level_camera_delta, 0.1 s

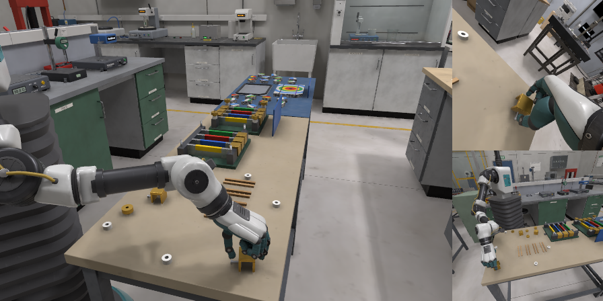R 38 493 520, 0 100 0, 100 0 -6, 30, tips 15 16 124, 15 78 125, 7 43 74, -10 40 66, -22 39 60. Base. Camera 1381, -1 43 90, 100 1 0

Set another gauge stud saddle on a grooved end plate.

R500502500500501500501t500500500i500500500m500500500r500500500l500500500 B500500500
